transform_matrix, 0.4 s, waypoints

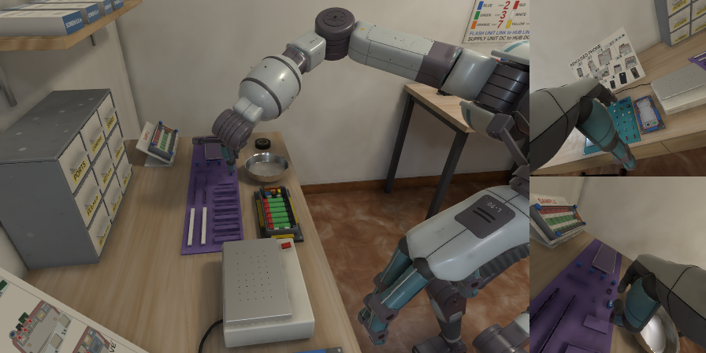R 739 -548 47, -5 -15 -99, -28 -95 16, 6, tips 24 39 133, 26 76 135, 9 54 92. L 665 189 271, 0 0 -100, -100 0 0, 119, tips 22 14 152, 30 -130 154, 6 -130 154. Base. Camera 925 360 621, -26 -79 -56, -95 31 0
right matrix: 0.958 -0.281 -0.049 0.739 -0.285 -0.946 -0.155 -0.548 -0.003 0.162 -0.987 0.047; gripper: 0.006; thumb: 0.024 0.039 0.133; index: 0.026 0.076 0.135; middle: 0.009 0.054 0.092
left matrix: 0.000 -1.000 0.000 0.665 -1.000 0.000 0.000 0.189 0.000 0.000 -1.000 0.271; gripper: 0.119; thumb: 0.022 0.014 0.152; index: 0.030 -0.130 0.154; middle: 0.006 -0.130 0.154
base: 0.000 0.000 0.000

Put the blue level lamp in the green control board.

right matrix: 0.959 -0.280 -0.048 0.746 -0.284 -0.946 -0.155 -0.550 -0.002 0.162 -0.987 0.016; thumb: 0.024 0.039 0.134; index: 0.026 0.077 0.136; middle: 0.009 0.054 0.093
left matrix: 0.000 -1.000 -0.001 0.665 -1.000 0.000 0.000 0.189 0.000 0.001 -1.000 0.271
